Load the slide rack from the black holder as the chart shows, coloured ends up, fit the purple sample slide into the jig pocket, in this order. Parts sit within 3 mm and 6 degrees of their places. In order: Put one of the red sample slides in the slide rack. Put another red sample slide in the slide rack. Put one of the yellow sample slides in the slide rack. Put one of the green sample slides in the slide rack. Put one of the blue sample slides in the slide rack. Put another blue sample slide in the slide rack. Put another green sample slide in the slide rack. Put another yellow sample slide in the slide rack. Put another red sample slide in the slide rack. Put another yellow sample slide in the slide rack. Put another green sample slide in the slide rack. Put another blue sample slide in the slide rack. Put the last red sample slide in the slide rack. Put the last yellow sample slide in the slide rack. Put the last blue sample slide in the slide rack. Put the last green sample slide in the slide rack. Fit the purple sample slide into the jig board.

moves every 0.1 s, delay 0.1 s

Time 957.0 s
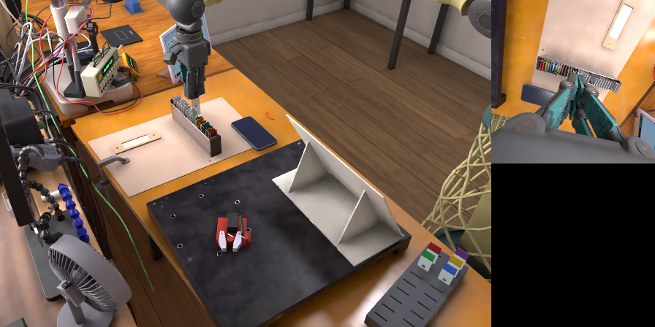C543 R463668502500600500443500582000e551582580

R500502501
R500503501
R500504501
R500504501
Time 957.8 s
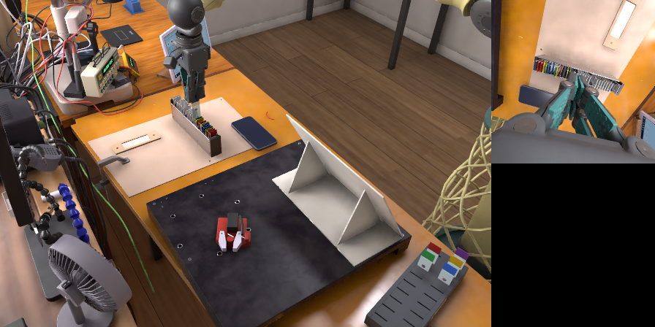C543 R463671503500600500443500582000e551583580

R501504499
R500504498
R501503498
R502502499
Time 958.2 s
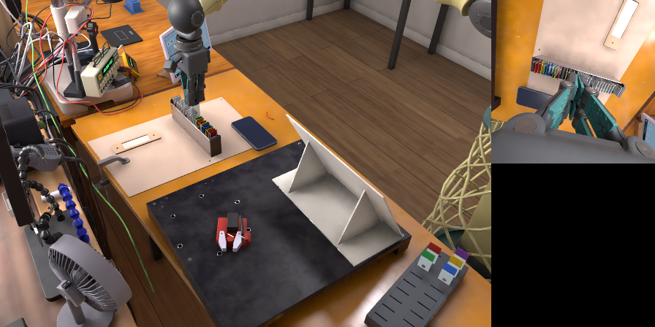C543 R463674503500600500443501582000e550583579

hold
hold
R501499498
hold
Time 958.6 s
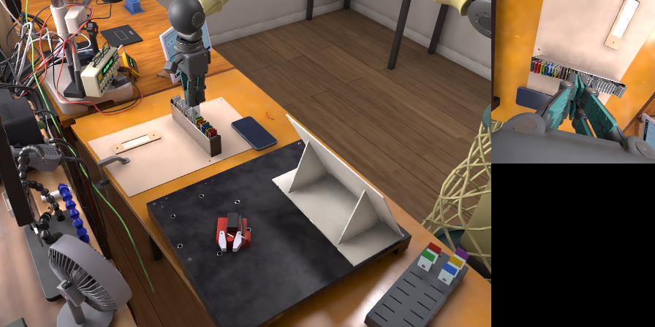C543 R463674503500600500443500582000e550583579

R501500499
R501503499
R501506499
R501509499e498507500
